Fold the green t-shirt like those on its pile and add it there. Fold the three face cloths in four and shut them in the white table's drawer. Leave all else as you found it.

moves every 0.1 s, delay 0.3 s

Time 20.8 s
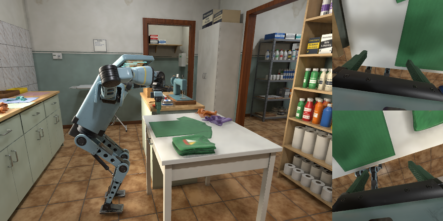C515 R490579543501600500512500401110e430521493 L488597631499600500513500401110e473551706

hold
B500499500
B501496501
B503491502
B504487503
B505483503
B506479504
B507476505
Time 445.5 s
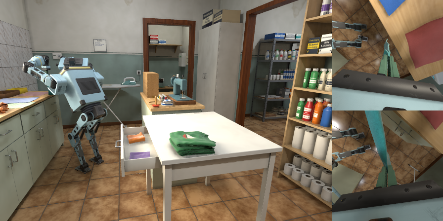C515 R171548878500600500414500551004e235518912 L141549829499600500415499552004e140519756

B478503471
B472504463
B467505456
B462506450
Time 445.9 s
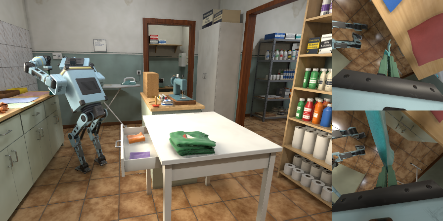C515 R181548880500600500417500556004e247518909 L148549832499600500418500557004e144519759

B458507445
B454508439
B450509434
B447509429
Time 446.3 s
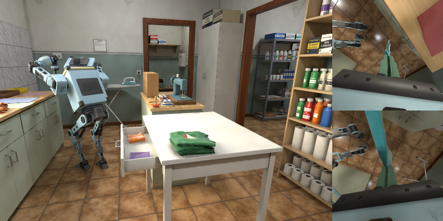C515 R208548880500600500427500568004e278518899 L169549838499600500427500569004e153519766

B445510426
B442511423
B441511421
B440511419
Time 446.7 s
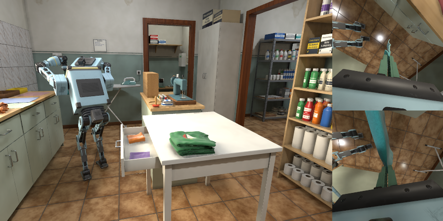C515 R246548873500600500443500582004e318518876 L199549840499600500444500583004e168519774

B439511419
B439512419
B440512419
B441511421
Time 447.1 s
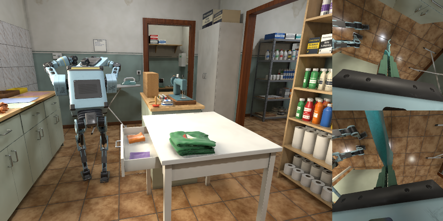C515 R287548855500600500465500594004e358518841 L233549835499600500466500594004e186519778

B443510423
B445510426
B448509430
B451509435
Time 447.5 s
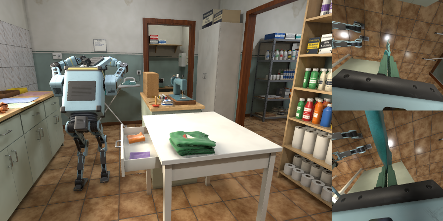C515 R321548828500600500489500599004e386518797 L264549822499600500490500599004e205519778

B455508440
B459507445
B464505451
B468504458
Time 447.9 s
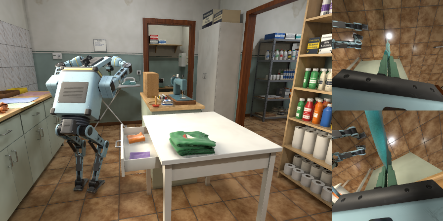C515 R344548800500600500509500600004e401518756 L286549805499600501510499599004e220519775

B473504465
B479503472
B485502480
B491501488
